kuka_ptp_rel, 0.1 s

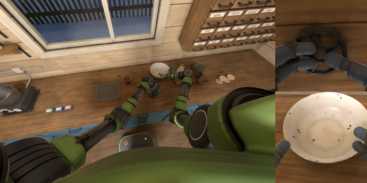R joints 34 17 86 64 -95 36, 655 -392 127, 81 14 -57, 17 -98 0, 94, tips 0 -56 145, 12 55 147, -12 55 147. L joints -43 32 59 34 -69 119, 499 -243 18, 0 -1 -100, -13 -99 1, 11, tips 0 13 128, 12 -15 131, -12 -14 130. Torso joints 683. Camera 100 -16 812, 49 -9 -86, -19 -98 0

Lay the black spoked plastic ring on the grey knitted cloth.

R: GRIP(94.9)
L: PTP_REL {A1 -0.06, A2 -0.05, A3 0.47, A4 -0.10, A5 -0.33, A6 0.30}
L: GRIP(6.4)
L: SET_index({index_x 0.0, index_y 0.9, index_z 0.0})
